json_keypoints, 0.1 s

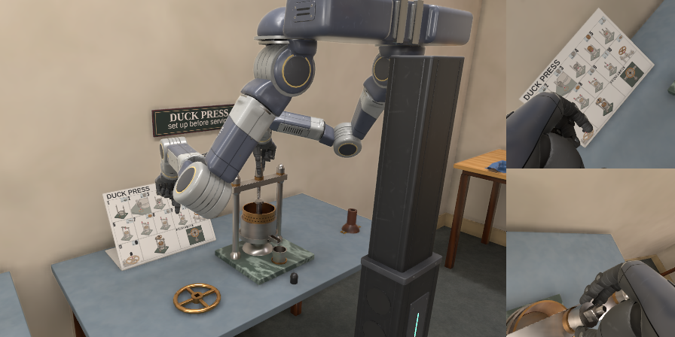R 509 -83 346, 0 1 -100, 67 -74 -1, 22, tips 14 28 125, 24 65 126, 6 65 126, -10 42 56, -22 41 51. L 500 263 288, 0 0 -100, -95 30 0, 31, tips 15 -15 124, 15 -78 125, 7 -44 74, -10 -40 66, -21 -40 59. Base. Camera -518 770 740, 75 -60 -28, -62 -78 2
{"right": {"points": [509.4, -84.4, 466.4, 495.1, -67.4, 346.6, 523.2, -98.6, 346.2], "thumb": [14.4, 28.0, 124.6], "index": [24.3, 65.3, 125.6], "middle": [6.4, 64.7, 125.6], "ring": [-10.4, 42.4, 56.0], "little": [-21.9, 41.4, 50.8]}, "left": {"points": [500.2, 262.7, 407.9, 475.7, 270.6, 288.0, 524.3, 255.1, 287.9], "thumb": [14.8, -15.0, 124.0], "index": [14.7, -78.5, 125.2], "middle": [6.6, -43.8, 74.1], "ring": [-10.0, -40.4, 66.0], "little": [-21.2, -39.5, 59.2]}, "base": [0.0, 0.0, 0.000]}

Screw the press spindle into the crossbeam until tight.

{"right": {"points": [509.0, -82.6, 468.8, 501.0, -71.3, 348.9, 517.6, -92.7, 348.8], "thumb": [18.4, 50.8, 117.5], "index": [22.3, 53.2, 122.7], "middle": [6.0, 53.7, 121.3], "ring": [-10.6, 42.7, 55.8], "little": [-21.5, 41.4, 50.8]}, "left": {"points": [500.1, 262.9, 407.8, 475.4, 270.8, 287.9, 524.4, 255.1, 287.8], "thumb": [15.1, -14.6, 124.7], "middle": [6.6, -43.1, 73.5], "ring": [-10.0, -40.2, 65.4], "little": [-20.9, -39.6, 59.2]}, "base": [0.1, 0.2, 0.000]}
